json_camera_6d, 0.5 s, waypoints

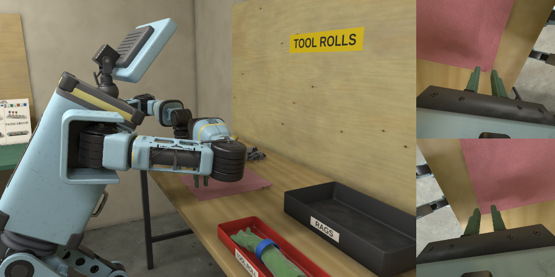R -25 164 1213, 1 97 25, 93 -10 35, 24. L -105 117 1411, 2 98 22, -92 11 -38, 24. Base. Camera 501, -2 -97 -24
{"right": {"position": [-0.025, 0.164, 1.213], "rotation": [-0.364, -0.227, 0.903, 0.931, -0.104, 0.349], "gripper": 0.024}, "left": {"position": [-0.105, 0.117, 1.411], "rotation": [0.392, 0.192, -0.900, -0.920, 0.106, -0.378], "gripper": 0.024}, "base": [0.000, 0.000, 0.000]}

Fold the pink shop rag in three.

{"right": {"position": [-0.023, 0.204, 1.209], "rotation": [-0.389, -0.222, 0.894, 0.921, -0.118, 0.371], "gripper": 0.024}, "left": {"position": [-0.110, 0.156, 1.422], "rotation": [0.377, 0.208, -0.903, -0.926, 0.109, -0.362], "gripper": 0.024}, "base": [0.000, 0.000, 0.000]}
